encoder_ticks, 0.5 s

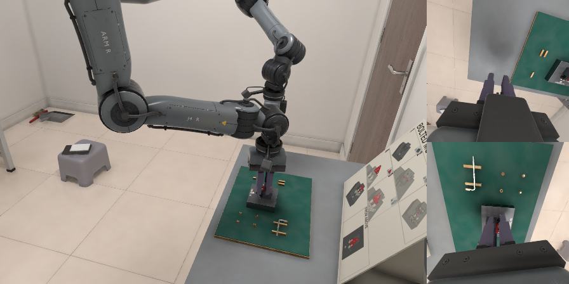R joints 0 -1 -31 82 8 -82 -79, 371 -50 70, 0 0 -100, -98 -21 0, 12. L joints 46 41 -85 96 -66 -34 136, 361 202 122, 0 0 -100, 0 -100 0, 20. Torso joints 654. Base. Camera 380 -804 629, -18 85 -49, 97 22 3
2042,2040,1691,2986,2139,1112,1154,12,2572,2516,1082,3142,1295,1658,3596,20,654,0,0,2048

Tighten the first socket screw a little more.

2042,2039,1691,2986,2139,1112,1154,2,2572,2516,1082,3142,1295,1658,3596,20,654,0,0,2048
